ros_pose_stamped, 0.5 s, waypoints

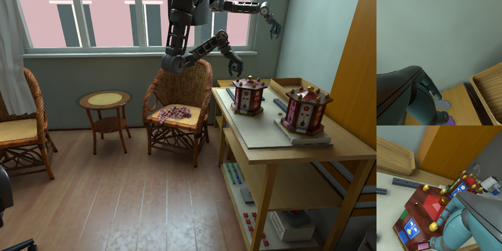R 268 -24 1005, 0 0 -100, 96 -27 0, 14, tips 15 27 124, 16 67 125, 7 44 74, -10 40 66. L 500 596 1147, 0 0 -100, -87 -50 0, 14, tips 15 -26 124, 15 -68 126, 6 -44 74, -10 -40 66. Base. Camera 353 -1399 1375, -23 85 -47, 97 26 0
right_pose: {position: {x: 0.2680, y: -0.0236, z: 1.0047}, orientation: {x: -0.796, y: -0.605, z: 0.001, w: 0.001}}
right_gripper: {position: 0.0137}
right_thumb: {thumb_x: 0.0150, thumb_y: 0.0266, thumb_z: 0.1242}
right_index: {index_x: 0.0156, index_y: 0.0670, index_z: 0.1252}
right_middle: {middle_x: 0.0067, middle_y: 0.0436, middle_z: 0.0740}
right_ring: {ring_x: -0.0099, ring_y: 0.0403, ring_z: 0.0657}
left_pose: {position: {x: 0.4998, y: 0.5961, z: 1.1474}, orientation: {x: -0.866, y: 0.500, z: 0.002, w: 0.001}}
left_gripper: {position: 0.0144}
left_thumb: {thumb_x: 0.0150, thumb_y: -0.0263, thumb_z: 0.1243}
left_index: {index_x: 0.0154, index_y: -0.0675, index_z: 0.1256}
left_middle: {middle_x: 0.0063, middle_y: -0.0439, middle_z: 0.0742}
left_ring: {ring_x: -0.0099, ring_y: -0.0399, ring_z: 0.0658}
base: {forward: 0.0000, left: 0.0000, turn_left: 0.000}

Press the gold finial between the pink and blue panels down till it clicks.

right_pose: {position: {x: 0.2671, y: -0.0239, z: 0.9959}, orientation: {x: -0.794, y: -0.608, z: 0.006, w: 0.005}}
right_gripper: {position: 0.0140}
right_thumb: {thumb_x: 0.0150, thumb_y: 0.0263, thumb_z: 0.1243}
right_index: {index_x: 0.0154, index_y: 0.0665, index_z: 0.1252}
right_middle: {middle_x: 0.0066, middle_y: 0.0437, middle_z: 0.0741}
right_ring: {ring_x: -0.0099, ring_y: 0.0402, ring_z: 0.0650}
left_pose: {position: {x: 0.4998, y: 0.5960, z: 1.1474}, orientation: {x: -0.866, y: 0.500, z: 0.002, w: 0.001}}
left_gripper: {position: 0.0138}
left_thumb: {thumb_x: 0.0150, thumb_y: -0.0258, thumb_z: 0.1243}
left_index: {index_x: 0.0153, index_y: -0.0672, index_z: 0.1256}
left_middle: {middle_x: 0.0061, middle_y: -0.0436, middle_z: 0.0737}
left_ring: {ring_x: -0.0099, ring_y: -0.0399, ring_z: 0.0659}
base: {forward: -0.0001, left: 0.0000, turn_left: 0.000}
